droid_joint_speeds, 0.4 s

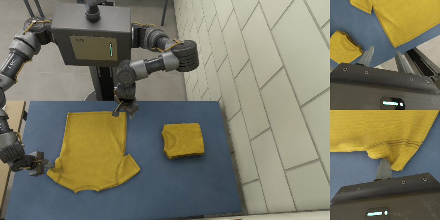R joints 86 26 -115 57 -53 33 29, 628 -235 818, -7 42 -90, 99 17 0, 0. L joints 127 23 -110 120 -69 27 141, 441 155 1082, 0 0 -100, -71 -70 0, 60. Torso joints 724. Base. Camera 926 159 2075, -44 17 -88, 7 99 15

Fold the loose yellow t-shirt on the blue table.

[0.05, 0.02, -0.03, -0.04, -0.04, 0.06, -0.05, 1.00, 0.00, 0.01, 0.00, 0.01, 0.00, 0.00, 0.01, 0.46, 0.000, 0.000, 0.000, 0.000]
